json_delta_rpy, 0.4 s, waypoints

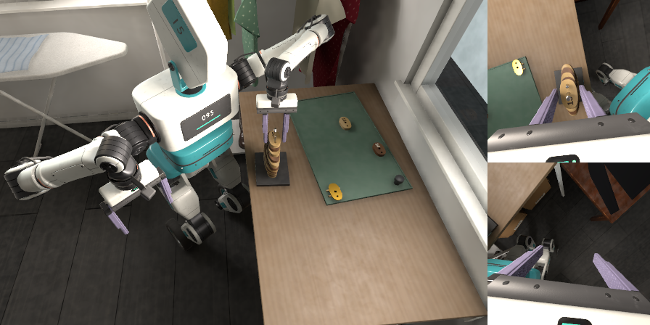R 320 -339 1092, 0 0 -100, 0 -100 0, 128. L 308 162 999, 16 -13 -98, -64 -77 0, 54. Base. Camera 807 -398 1866, -46 38 -80, 66 75 -2

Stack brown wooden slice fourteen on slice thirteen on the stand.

{"right": {"position": {"x": 0.0, "y": 0.0, "z": 0.1}}, "left": {"position": {"x": -6.6, "y": 6.3, "z": 10.9}}}
